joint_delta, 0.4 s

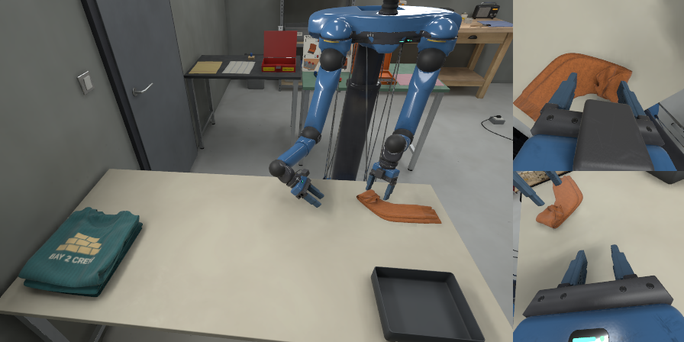R joints 29 20 78 59 -104 90, 553 -269 56, 26 81 -53, 95 -30 0, 45. L joints -28 16 104 1 -105 -22, 506 -18 74, 21 -14 -97, -76 -64 -8, 77. Torso joints 597. Base. Camera 1444 -433 907, -78 -9 -62, -9 100 -3

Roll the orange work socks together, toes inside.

L454475515418531507503
